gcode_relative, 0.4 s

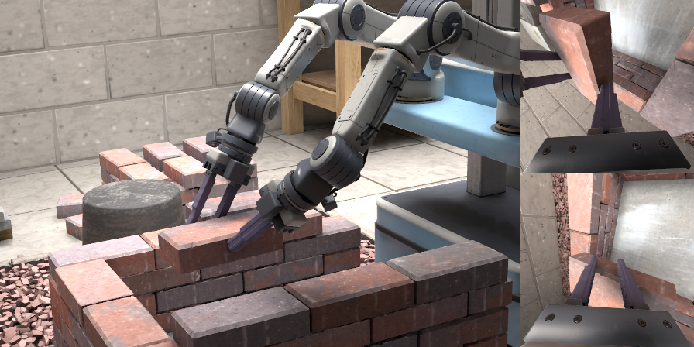R 917 64 361, 50 1 -87, -86 -5 -50, 36. L 904 188 365, 47 -59 -65, -3 73 -68, 0. Camera 1441 1455 891, -40 -87 -28, -90 43 -4

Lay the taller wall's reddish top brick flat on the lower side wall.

T1 G91 G1 X12.8 Y-61.3 Z-2.4 A0.0 B0.0 C-0.7 S35.0
T2 G91 G1 X13.3 Y-60.1 Z-1.7 A0.2 B-0.1 C-0.5 S1.4
